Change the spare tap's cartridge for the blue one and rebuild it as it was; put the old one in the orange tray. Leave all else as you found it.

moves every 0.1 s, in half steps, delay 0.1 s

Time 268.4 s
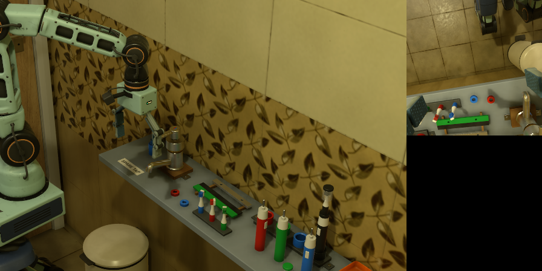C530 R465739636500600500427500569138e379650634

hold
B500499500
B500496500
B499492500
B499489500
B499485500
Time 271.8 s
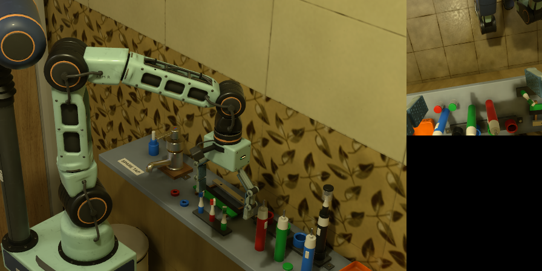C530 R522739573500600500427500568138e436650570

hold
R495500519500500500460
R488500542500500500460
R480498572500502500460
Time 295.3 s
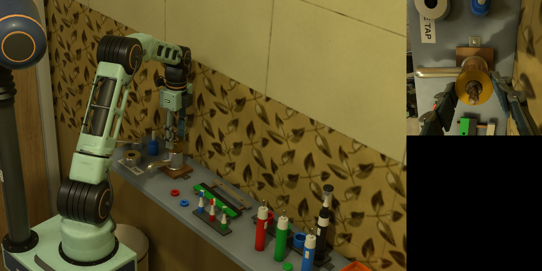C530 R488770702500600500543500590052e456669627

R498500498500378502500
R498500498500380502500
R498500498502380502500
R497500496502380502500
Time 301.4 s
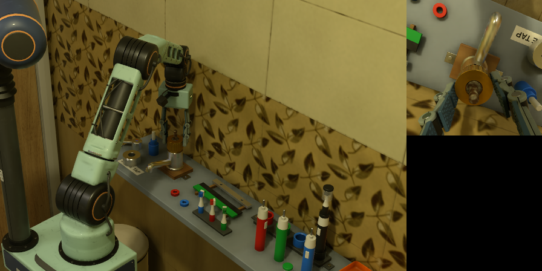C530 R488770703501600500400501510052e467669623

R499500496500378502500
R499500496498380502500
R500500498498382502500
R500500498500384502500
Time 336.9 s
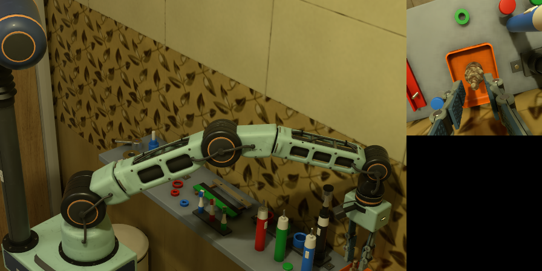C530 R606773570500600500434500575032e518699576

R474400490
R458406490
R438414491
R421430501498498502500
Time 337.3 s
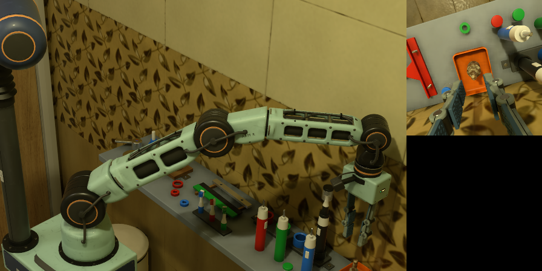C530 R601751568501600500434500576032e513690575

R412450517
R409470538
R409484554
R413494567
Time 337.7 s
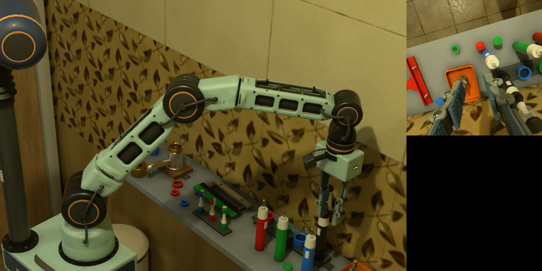C530 R582740571501600500434500575032e495670578

R420498572
R425500578
R427502580
R429504583
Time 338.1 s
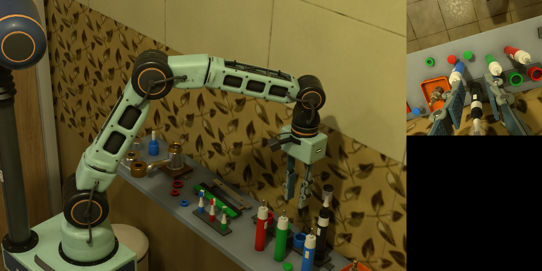C530 R565739587501600500434500575032e477659583

R432504585
R434504585
R435502582
R434502587
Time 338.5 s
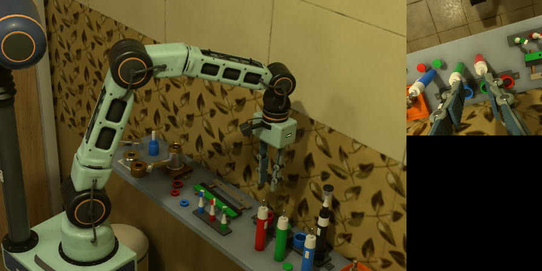C530 R550740605500600500434500575032e465655585

R436504586
R438504586500500500500
R438504588
R438502588
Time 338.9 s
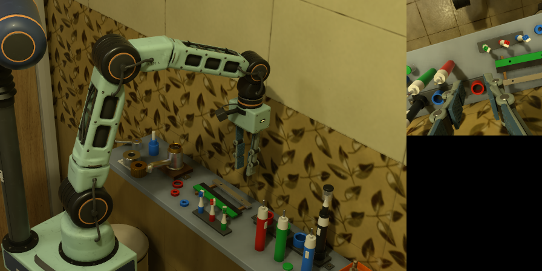C530 R536741624500600500434500575032e458653586

R438504588
R438504588
R440504588
R442502589
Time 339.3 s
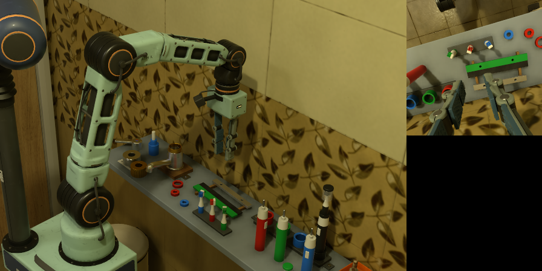C530 R522741643501600500434501575032e455653589

R442502589
R440502590
R442502589
R442502589
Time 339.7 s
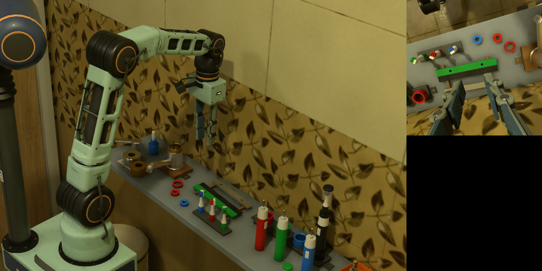C530 R509742662500600500434501575032e456654595

R441504592
R441504592
R443504591
R443506591
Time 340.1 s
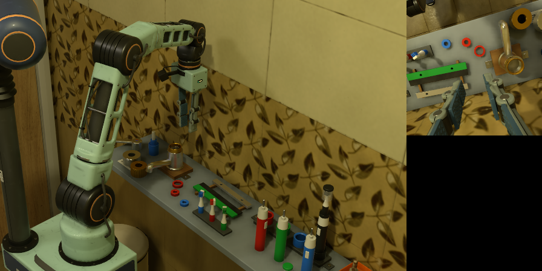C530 R496742682500600500434501575032e458657605

R444508589
R445512591
R445518593
R446528589
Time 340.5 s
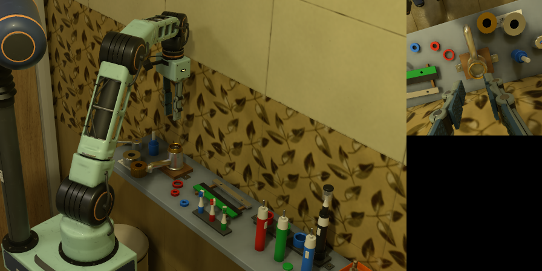C530 R484744702500600500434501575032e459664618

R448538585
R453554576
R461570564502500502500
R474572544
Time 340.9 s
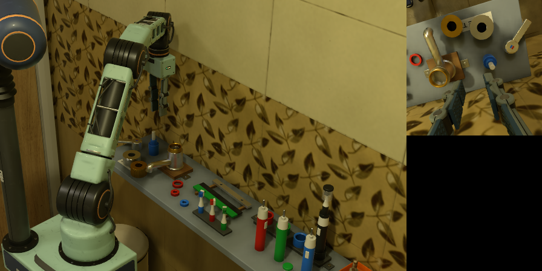C530 R473752720501600499434501575032e458675634

R487562522
R495538507
R500516502
hold
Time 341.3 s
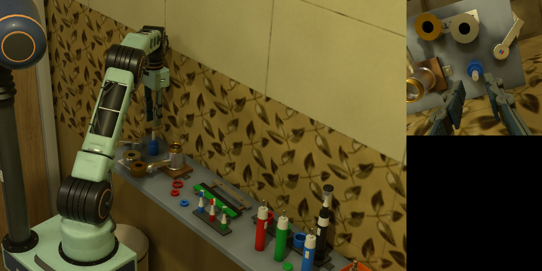C530 R469766726500600500434500575032e457681640

hold
hold
hold
R500516500
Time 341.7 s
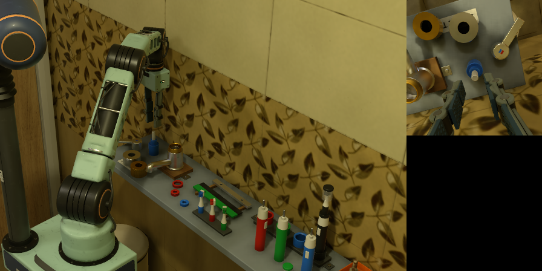C530 R469766726500600500434500575032e458681640

R500534500
R500552500e512514510
R500558502e512516512
R500548502
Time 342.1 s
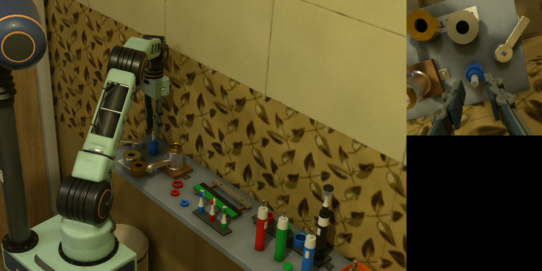C530 R469774726500600500434500575032e459682641

R498532500500500500500
R500516498
hold
hold
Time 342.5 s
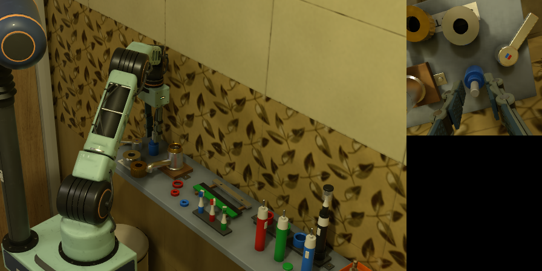C530 R469780727500600500434500575032e459684643

R500498500500500500468
hold
hold
hold
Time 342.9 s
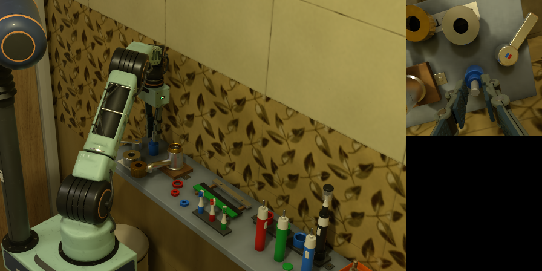C530 R469780727500600500434500575017e459684643

hold
hold
hold
hold
R500480500
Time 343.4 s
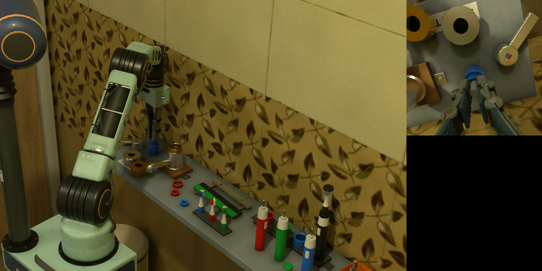C530 R469780727500600500434500575010e459684643

R500458500
R503430495
R510414488
R523404474
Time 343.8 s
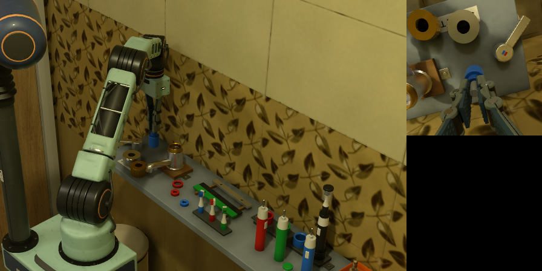C530 R469769726500600500434500575010e459682641

R532416459
R544436443
R554454429
R558478425
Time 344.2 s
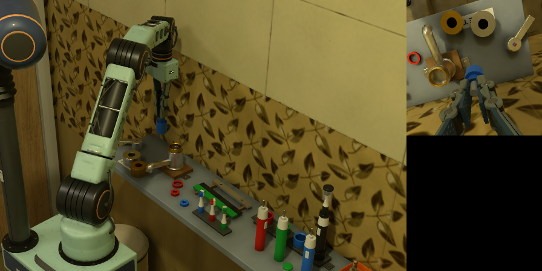C530 R479752714500600501434499575010e460671628

R556496427
R539516448
R520526473
R507522491
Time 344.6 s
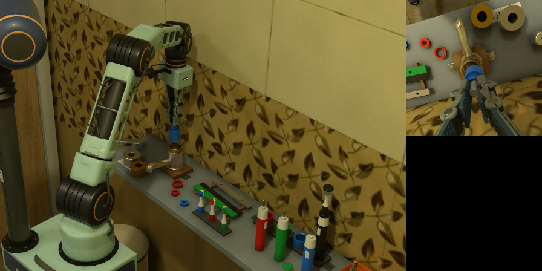C530 R488754702499600500434499575010e462666620

hold
hold
hold
R500508500
R500518500
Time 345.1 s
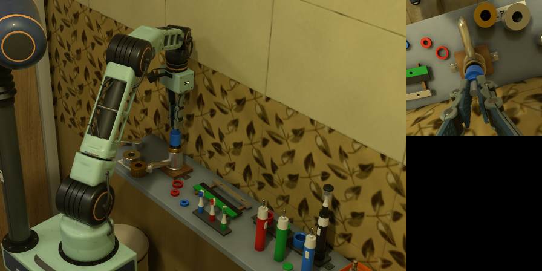C530 R488755702500600500434500575010e462666620

R500526500
R500526500
R500526500
R500526500
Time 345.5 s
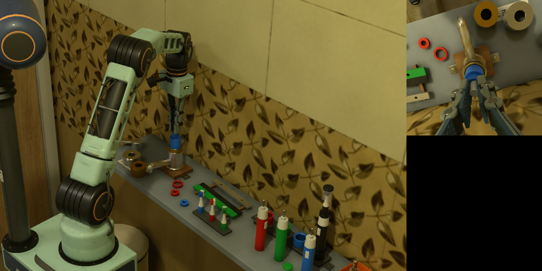C530 R488759702500600500434500575010e463667621

R500522500
R500516500
R500508500
hold
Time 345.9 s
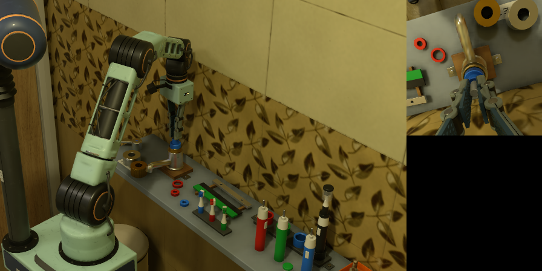C530 R488764702500600500434500575010e463667622

hold
R500502500500500500521
hold
hold
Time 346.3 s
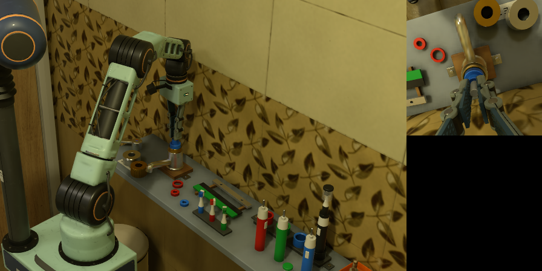C530 R488765702500600500434500575013e463667622

hold
hold
R500500500
R500490500
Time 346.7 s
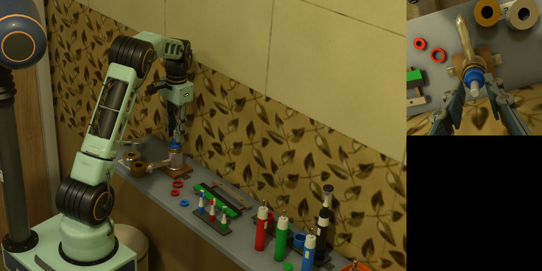C530 R488765702500600500434500575032e463667622

R500472500
R502454498500498500500
R501442492500496500500
R504452471500490500516
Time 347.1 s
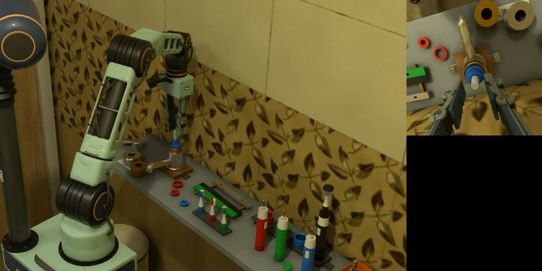C530 R488758702500600500434500575032e463666621

R510478442500482500500
R511514426500474500500
R511546426500468500500
R508570442498464500500
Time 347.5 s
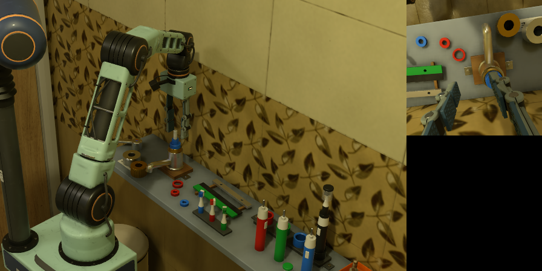C530 R490756689500600501423499564048e461661611

R506586459498464500500
R504594473500466500500
R502592484500470500500
R499580492500476500500
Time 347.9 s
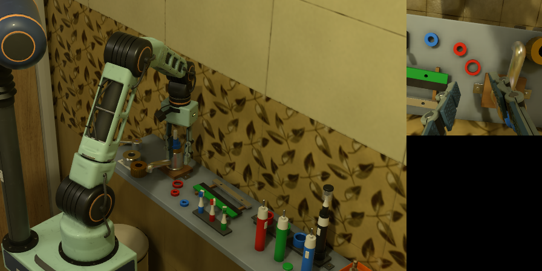C530 R491775681500600500409500541048e463660609

R500562498500484500500
R500536500
R500514498
hold
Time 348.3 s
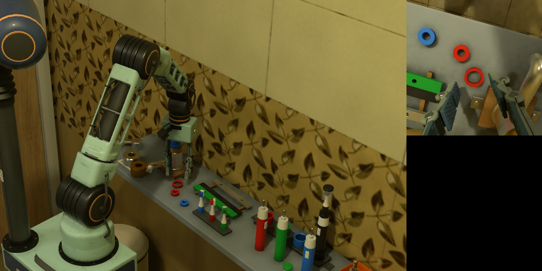C530 R491786681500600500405500532048e467664614

hold
R500500502
R500508500
R500522500
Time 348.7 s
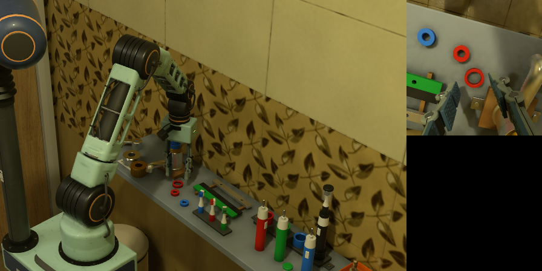C530 R491786681500600500405500532048e467664614

R500532498
R500530498
R500520500
R500510500
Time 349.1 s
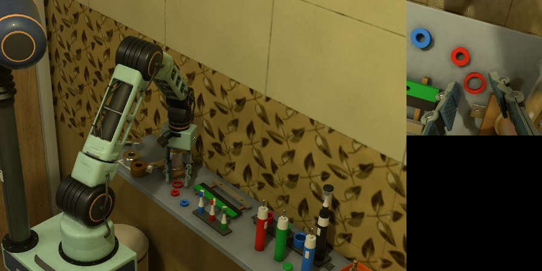C530 R491793680500600500405500532048e469666617

hold
hold
R500498500500500500472
hold
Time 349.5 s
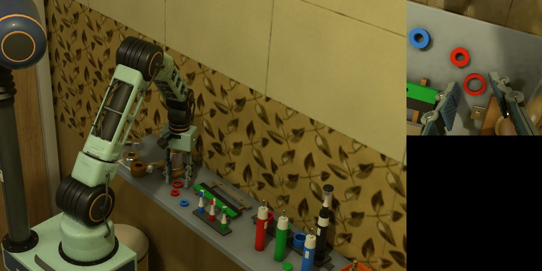C530 R491793680500600500405500532048e469666617

R500500500
hold
hold
hold
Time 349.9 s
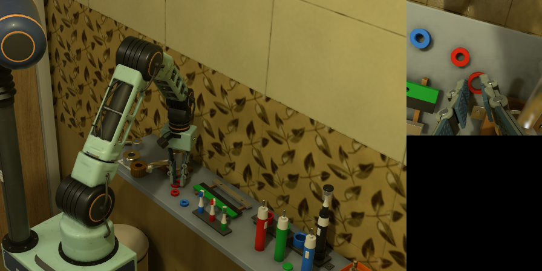C530 R491793680500600500405500532019e469666617

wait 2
R500496500
R500490500500500498529
R496490503
R494492503
R494496503
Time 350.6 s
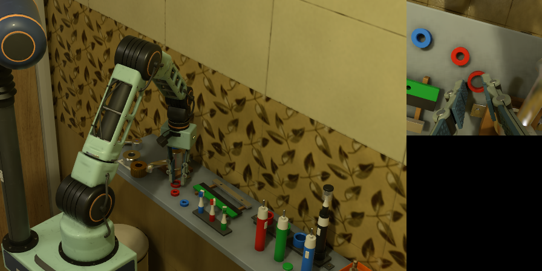C530 R491791680500600500405500532031e468666616

R494498503
R496500503
hold
hold
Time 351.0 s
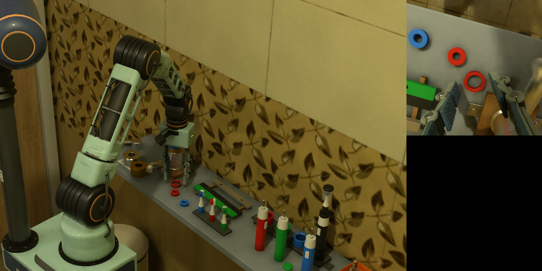C530 R490791681501600500405501532048e467665616

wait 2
R500508500
R500516498
R500516498
R500510500
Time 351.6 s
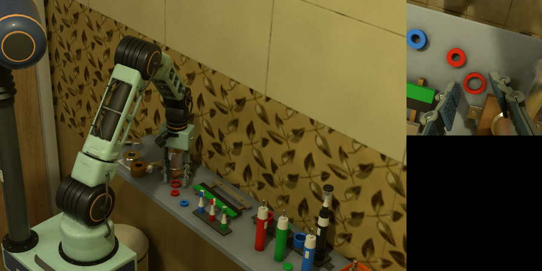C530 R490793681500600500405500532048e468666617

hold
hold
R500500500500500500472
hold
hold
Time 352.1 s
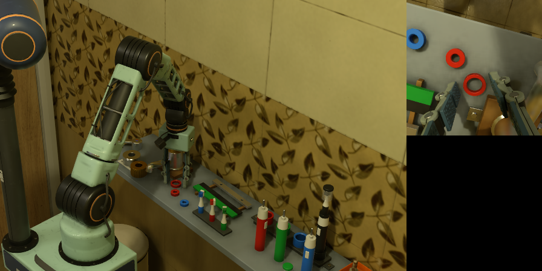C530 R490794681501600500405501532047e468666618

hold
hold
hold
hold
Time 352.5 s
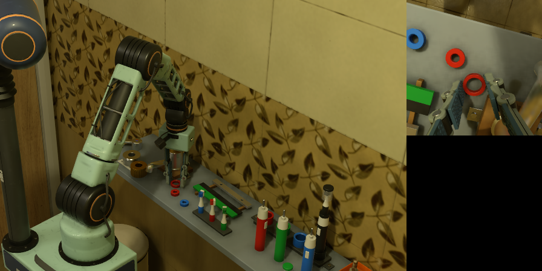C530 R490794681501600500405501532033e468666618

hold
R500480500
R500458500500502500500
R500430502500510500500
R501410504500520500500
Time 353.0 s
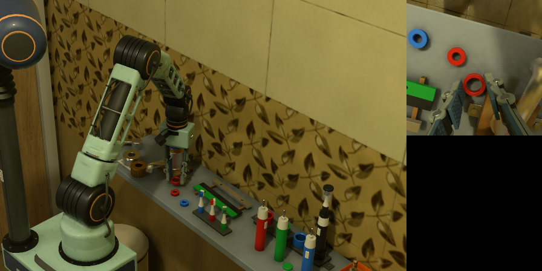C530 R490789681501600500406501533033e467665616

R499400510500526500500
R500400516498530502500
R500400526498534502500
R497408537498536500500
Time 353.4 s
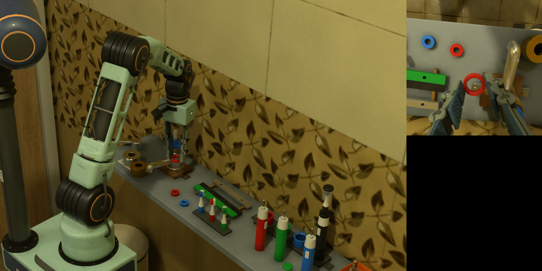C530 R490766683500600500415500553033e460659609

R494424557500534500500
R495446576500530500500
R495486574500524500500
R495520559500516500500
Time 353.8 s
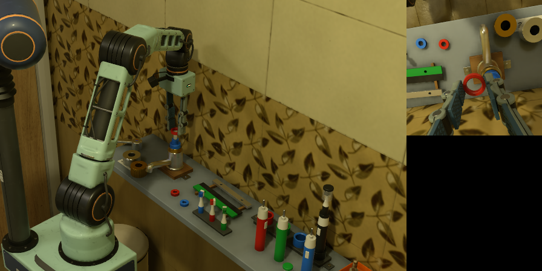C530 R489751694500600500428500570033e460661613

R497544535500508500500
R500550512
R498544500e511506504
R498530498
